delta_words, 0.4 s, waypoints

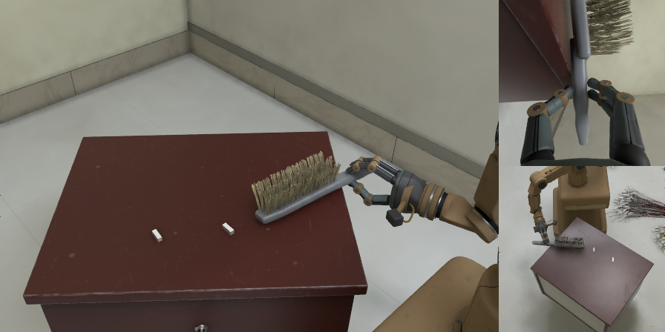R 185 596 729, -85 1 53, 1 -100 4, 16, tips 0 -17 121, 10 14 122, -10 13 123. Camera 609, 0 62 79, 100 1 0

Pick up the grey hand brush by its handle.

R up 5 near 3 tipnear 14 cw 2 tipright 9 close 15t500522490i500484494m500480491
